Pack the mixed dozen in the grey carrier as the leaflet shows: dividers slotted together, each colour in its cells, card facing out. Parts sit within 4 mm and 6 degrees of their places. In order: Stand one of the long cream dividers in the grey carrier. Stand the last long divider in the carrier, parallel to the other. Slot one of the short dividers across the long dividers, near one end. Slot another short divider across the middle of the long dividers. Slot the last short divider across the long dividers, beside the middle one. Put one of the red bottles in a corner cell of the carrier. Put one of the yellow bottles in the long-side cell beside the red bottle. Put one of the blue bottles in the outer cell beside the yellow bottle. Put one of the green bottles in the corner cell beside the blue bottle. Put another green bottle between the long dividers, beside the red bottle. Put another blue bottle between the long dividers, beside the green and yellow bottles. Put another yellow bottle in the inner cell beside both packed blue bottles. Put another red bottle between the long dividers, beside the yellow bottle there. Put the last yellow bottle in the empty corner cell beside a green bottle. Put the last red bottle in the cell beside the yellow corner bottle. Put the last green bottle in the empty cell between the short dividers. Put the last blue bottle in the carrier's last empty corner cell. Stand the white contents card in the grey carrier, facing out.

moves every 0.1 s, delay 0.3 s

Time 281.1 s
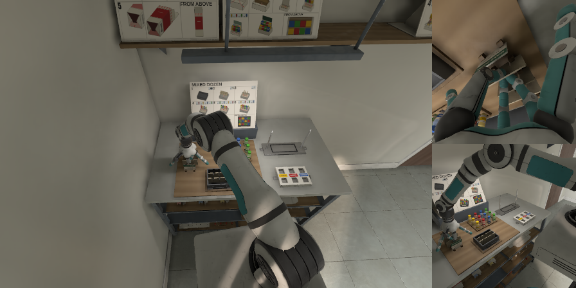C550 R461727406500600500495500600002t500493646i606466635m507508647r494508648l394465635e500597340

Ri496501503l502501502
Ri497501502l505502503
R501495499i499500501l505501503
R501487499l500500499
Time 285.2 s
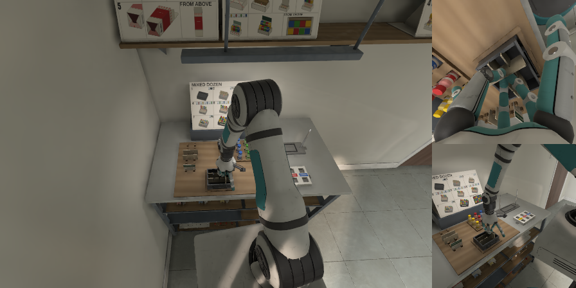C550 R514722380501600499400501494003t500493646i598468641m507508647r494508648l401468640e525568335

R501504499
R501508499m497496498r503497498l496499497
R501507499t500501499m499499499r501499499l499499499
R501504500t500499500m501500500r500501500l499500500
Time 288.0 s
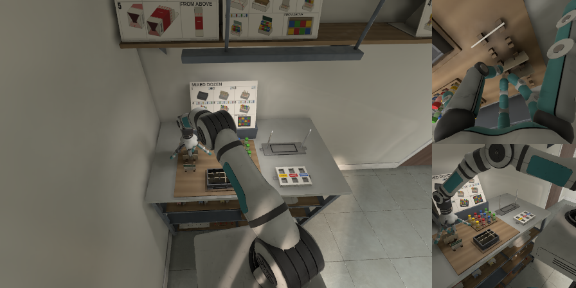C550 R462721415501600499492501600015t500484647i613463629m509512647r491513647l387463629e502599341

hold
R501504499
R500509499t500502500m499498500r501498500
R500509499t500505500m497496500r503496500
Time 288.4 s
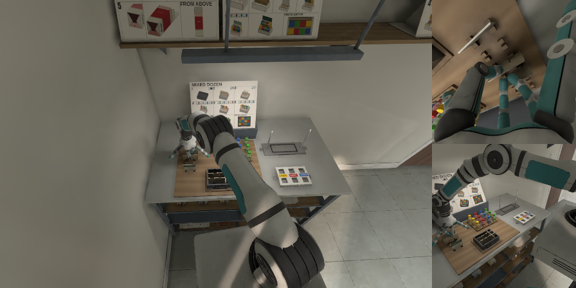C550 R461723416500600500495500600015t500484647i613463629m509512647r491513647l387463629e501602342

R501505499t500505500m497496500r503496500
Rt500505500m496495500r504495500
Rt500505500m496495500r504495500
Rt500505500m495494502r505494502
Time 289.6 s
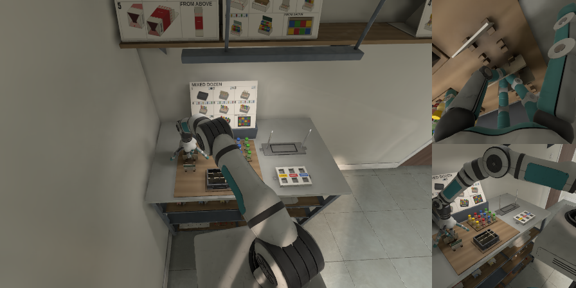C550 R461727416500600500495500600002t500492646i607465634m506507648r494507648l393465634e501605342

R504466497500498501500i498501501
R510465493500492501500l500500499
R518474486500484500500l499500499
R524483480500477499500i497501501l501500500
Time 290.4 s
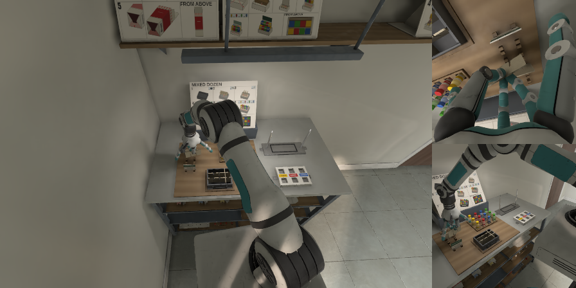C550 R470709408500600501462499592002t500492646i599468640m506508647r494508647l400467639e507582337

R531495475499470499500
R531496475500470499500
R531498474500470500500
R532500475500470500500
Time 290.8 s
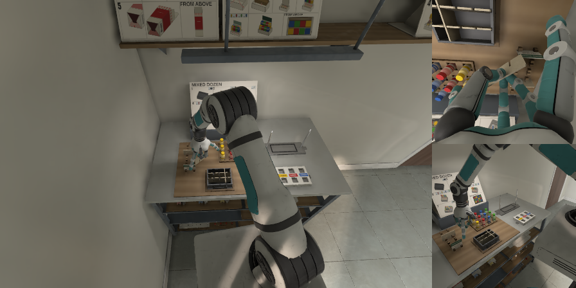C550 R484707397500600500425500566002t500492646i598468641m506508647r494508647l403468641e513570332

R532501475500470499500
R530503476500472499500
R526506478499475500500
R520510484499481500500
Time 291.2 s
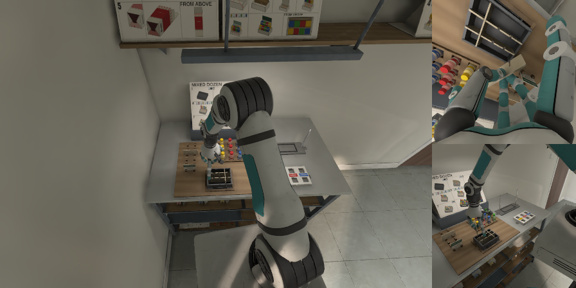C550 R497707386500600501403500525002t500492646i598468641m506508647r494508647l403468641e519562328

R512513491500489500500
R506511495500495499500
R502505498
hold
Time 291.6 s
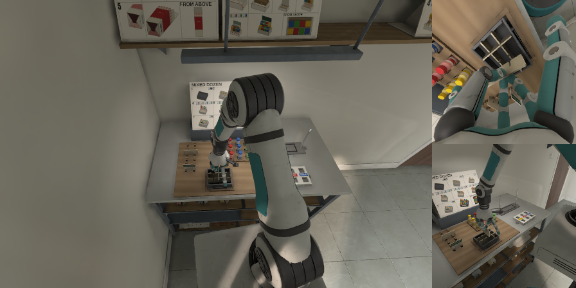C550 R506711380499600500400499496002t500492646i598468641m506508647r494508647l403468641e522562329

hold
hold
R501504500
R500510500
R500512500500500499500
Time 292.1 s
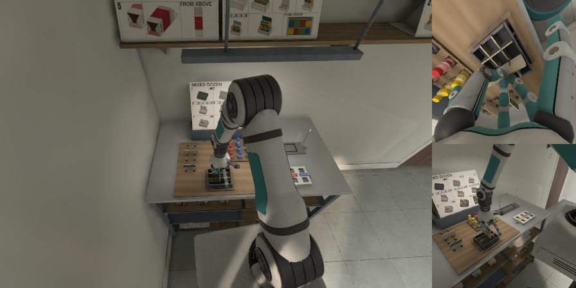C550 R506713379500600500400500495002t500492646i598468641m506508647r494508647l403468641e522562330

R501511499
R502511499
R501510500
R501509499
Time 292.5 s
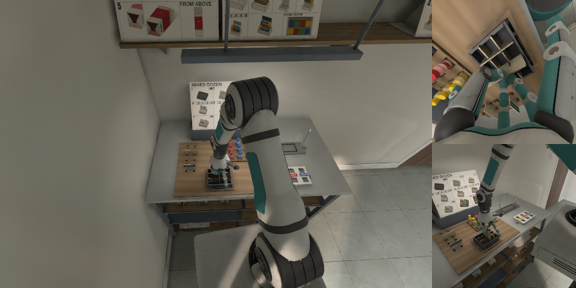C550 R506717379501600500400501495002t500492646i598468641m506508647r494508647l403468641e521566332

R501507499
hold
hold
R501499499
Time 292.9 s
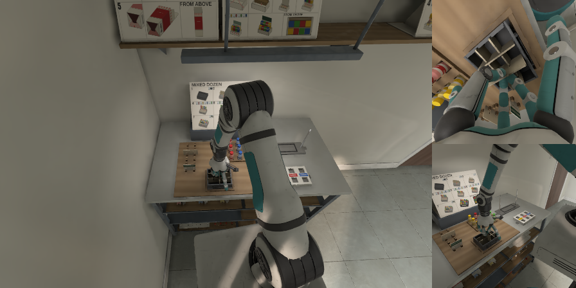C550 R506722379501600500400501495002t500492646i598468641m506508647r494508647l403468641e520569334

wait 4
R501500499
hold
hold
hold
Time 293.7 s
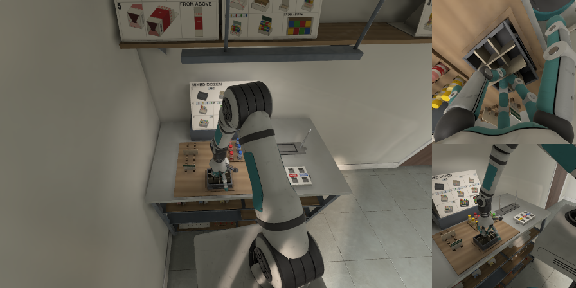C550 R506723379501600500400501495002t500492646i598468641m506508647r494508647l403468641e520569335

R501503500
R501506500t500502499m497497498r503497498
R501506499t500501499m499499499r501499499
R501504499t500499500m500501500r500501500
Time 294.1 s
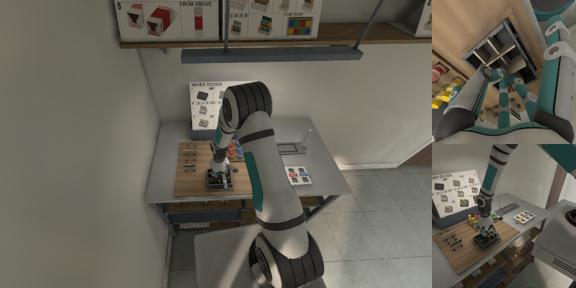C550 R506723379501600500400501495002t500492646i598468641m506508647r494508647l403468641e520570335

hold
Rt500499500m501501500r499501500
Rt500499500r498501500
R501499499t500497500m503503500r497503500
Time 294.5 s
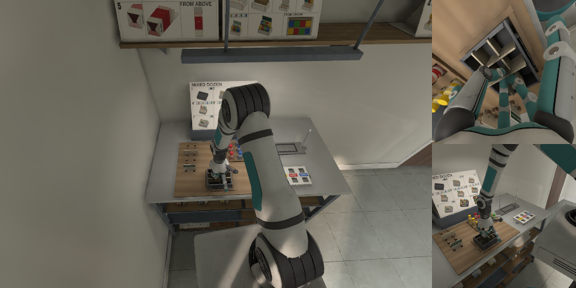C550 R506725379501600500400501495004t500491646i598468641m507508647r494508647l403468641e519571336

R501491500t500496499m503504500r496504500
R500483501500501500500t500499500
R494478506500507501500t500497500i505498497m503504500r497504500l495498497
R487478513500514501500t500498501i510497493m501502500r499502500l491497494
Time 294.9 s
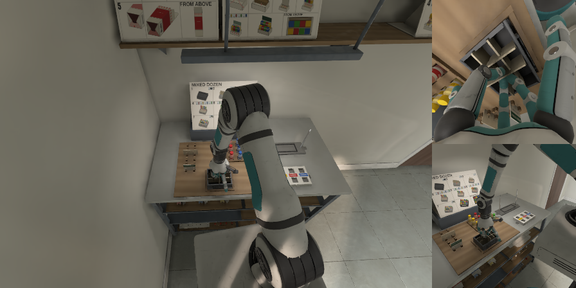C550 R506725379501600500400501495007t500489646i598468641m507509647r493509647l403468641e520570335

R479484522500521500500i511496492m500501500r500501500l488496492
R472491529500528500500t500499501i509497493m499500500r501500500l490497493
R469495532500531500500i506498495l493498494
R469496532501532500500i503499497
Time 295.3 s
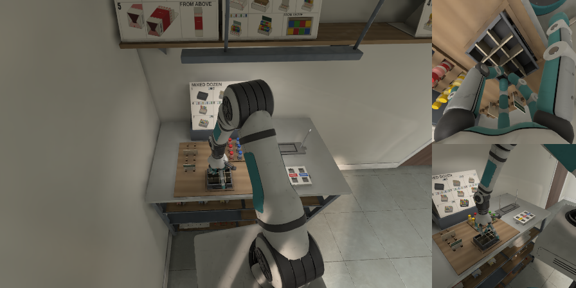C550 R501716384501600500401501510015t500486646i604466636m510513647r490513647l397466637e518568333

R470497532501532501500l497499497
R470498532501532501500
R469500532500532501500
R469502531500531501500
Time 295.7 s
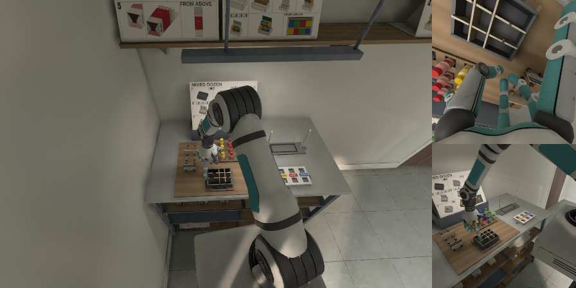C550 R487714398501600500416501555015t500485647i611464631m509513647r491513647l390464632e512576336

R469504531501531501500i501500499
R470506531501531501500
R472509529501529501500
R476511525501525500500
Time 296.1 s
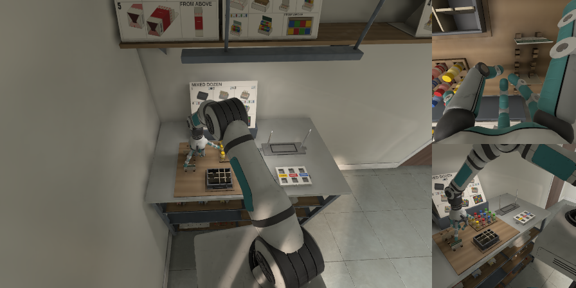C550 R473715412501600499452501588015t500485647i612464630m509513647r491513647l389464630e506591341

R485514516501517500500
R494514507501508501500
R499508502
hold
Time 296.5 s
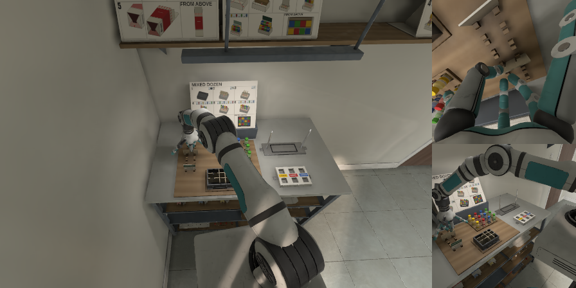C550 R461720424501600499491501600015t500485647i613464629m509513647r491513647l388463630e502611344

hold
R501499499
R501500499
R501504499
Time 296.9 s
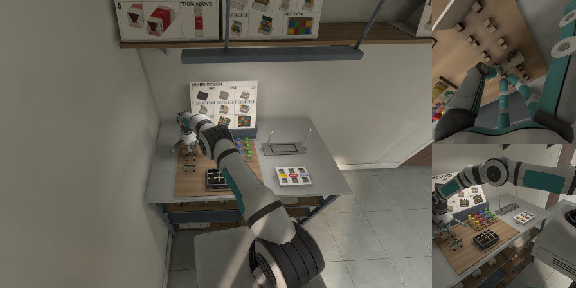C550 R460723426500600500495500600015t500485647i613464629m509513647r491513647l388463630e502614345

R501508499t500502500m499498500r501499500l499500499
R501508498t500506500m497496500r503496500
R501505498m497496500
Rt500506500m496495500r503496500
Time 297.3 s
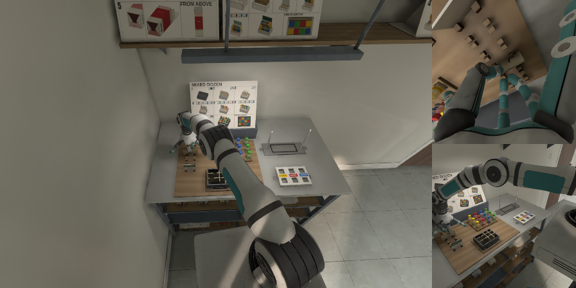C550 R460725426500600500494500600015t500485647i613464629m509513647r491513647l388464630e502616345

Rt500506500m496495500r503496500
Rm495494501r504496499
Rt500501499m498498499r505495501
Rt500505496i498500502m496495495r503496497
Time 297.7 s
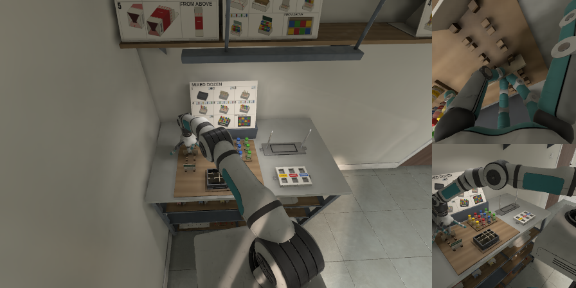C550 R460727426500600500494500600005t500491647i613464629m507509648r493509647l390464632e502617345

Rt500507495i495501505m496495494r504496495l501500501
R501498499t500507496i494502505l503501503
R501490499t500506497i494502505r503497496l504501503
R502481498i495502504r503497498l504501503
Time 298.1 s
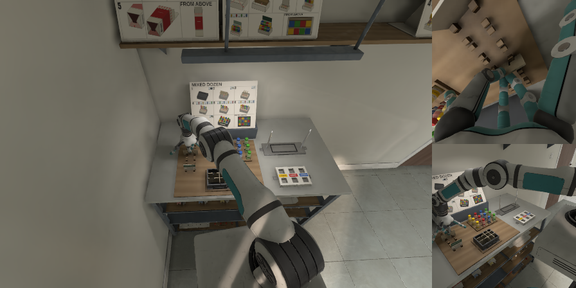C550 R460727426500600500494500600002t500492647i612464630m506507648r494507649l390464632e502617345

R503471497500499500500i494502505l503501502
R505465495500496500500i494502504l505502503
R511469487500488500500i496501503r504496497l505502504
R518479478500481500500l506502504
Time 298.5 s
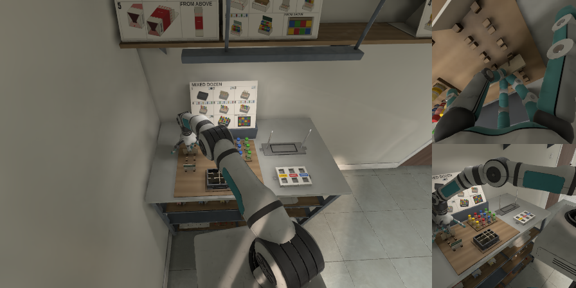C550 R460722425500600500494500600003t500493647i605466636m506508648r493509647l394465635e502610344

R523486472500475500500i498501501
R525489470499471500500i499500501r503496498
R526491468499470500500
R526492468500471499500i499500500
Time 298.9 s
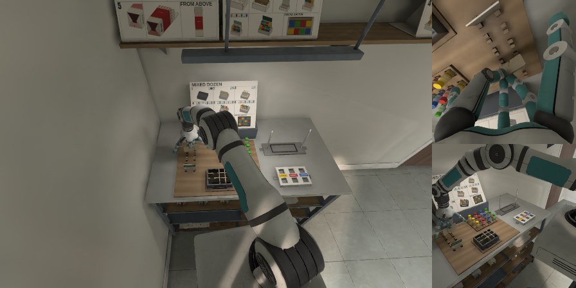C550 R466711419500600501473499596003t500493647i601467639m506508648r493509647l400468640e505590340

R526493468500470499500i502499498m495494496
R526495468499470500500
R526497468499470500500i499501500
R526499468500470500500
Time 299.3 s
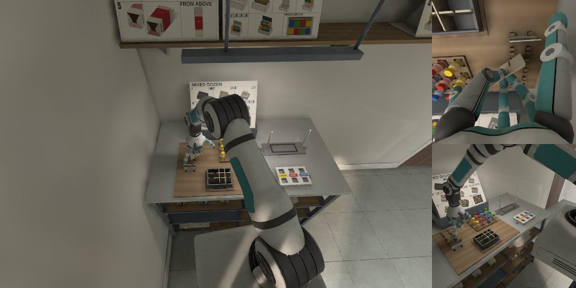C550 R477707405500600501433499574003t500493647i599468640m506508648r493509648l402468641e510575335

R526500468500470499500
R526501468500471499500
R524505471500473500500
R520508476500477500500
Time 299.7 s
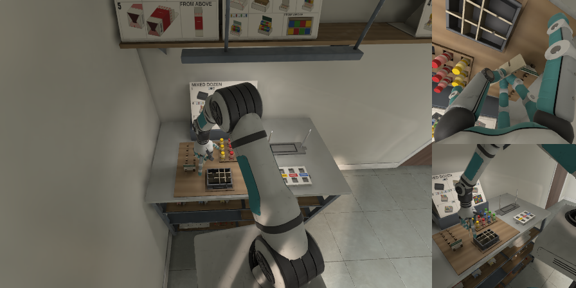C550 R488707391499600501407499536003t500493647i598468640m506508648r493509648l402468641e515565330

R513511484499485499500
R507513492499493499500
R503509496
Ri499500501r503497498
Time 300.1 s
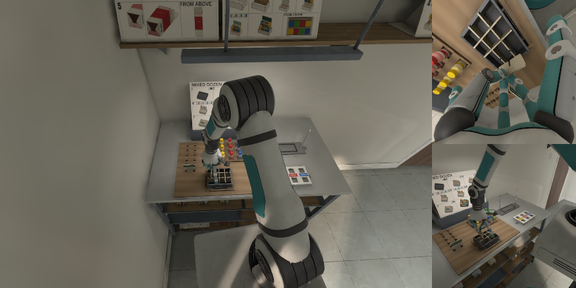C550 R497710380499600501400499499003t500493647i598469640m506508648r493509648l402468641e518562328

hold
hold
R502500500500500502500
R502501500500500503500r504495496
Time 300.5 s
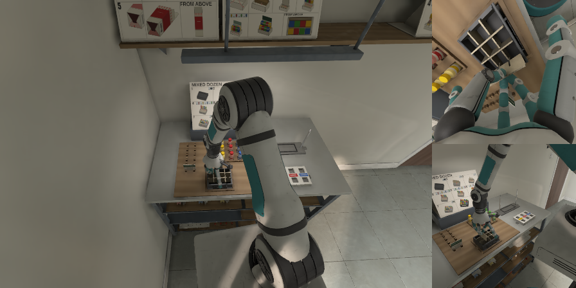C550 R498713379500600500400500496003t500493647i598468640m506508648r493509648l402468641e518563329

R502503499
R501506499500500501500
R501509499
R501511499
